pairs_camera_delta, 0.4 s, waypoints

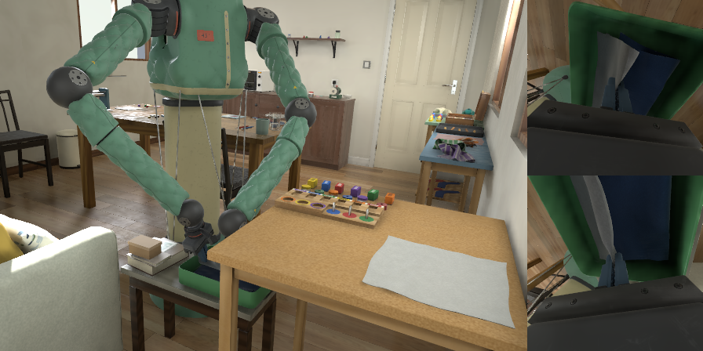R -205 286 1344, 14 80 58, -44 58 -69, 3. L -67 311 1281, 13 80 59, -44 58 -69, 3. Base. Camera 1151, 5 -96 -28

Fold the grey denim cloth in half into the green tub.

R: position x=-10 y=+15 z=-13 rotation rx=+1.6 ry=+0.2 rz=-0.5 grip=-3 | L: position x=-10 y=+16 z=-14 rotation rx=+1.6 ry=+0.6 rz=-0.6 grip=-3
